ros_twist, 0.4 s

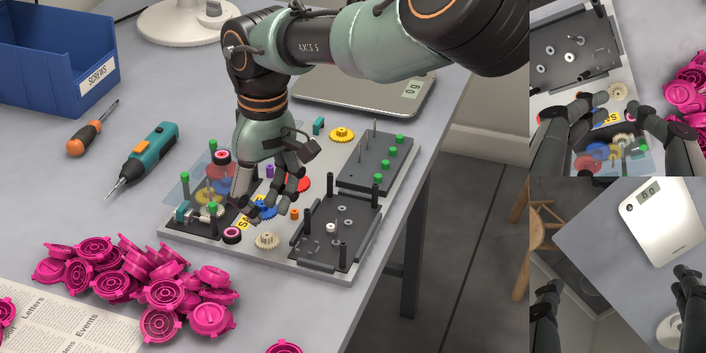R 622 -18 216, 0 0 -100, 0 100 0, 126, tips 0 -75 146, 12 74 147, -12 74 147. L 303 477 71, -1 2 -100, -21 98 2, 21, tips 0 19 146, 12 -18 146, -12 -18 146. Base. Camera -415 923 735, 69 -43 -59, -55 -83 -4

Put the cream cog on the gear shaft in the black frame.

right_twist: {linear: {x: 0.000, y: -0.001, z: 0.000}, angular: {x: 0.00, y: 0.00, z: 0.00}}
right_gripper: {position: 0.126}
right_thumb: {thumb_x: 0.000, thumb_y: 0.000, thumb_z: 0.000}
right_index: {index_x: 0.000, index_y: 0.000, index_z: 0.000}
right_middle: {middle_x: 0.000, middle_y: 0.000, middle_z: 0.000}
left_twist: {linear: {x: 0.001, y: 0.000, z: -0.043}, angular: {x: 0.00, y: 0.00, z: 0.00}}
left_gripper: {position: 0.021}
left_thumb: {thumb_x: 0.000, thumb_y: 0.000, thumb_z: 0.000}
left_index: {index_x: 0.000, index_y: 0.000, index_z: 0.000}
left_middle: {middle_x: 0.000, middle_y: 0.000, middle_z: 0.000}
cmd_vel: {linear: {x: 0.000, y: 0.000}, angular: {z: 0.000}}
